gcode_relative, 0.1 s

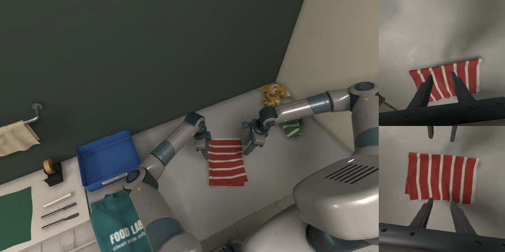R 528 -239 117, 10 19 -98, 88 -47 -1, 49. L 596 -52 113, -10 -21 -97, 88 -47 1, 50. Base. Camera 73 249 1119, 56 -23 -79, -42 -91 -4

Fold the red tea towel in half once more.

T2 G91 G1 X0.8 Y0.3 Z-0.8 A-0.3 B-0.1 C0.2 S50.2
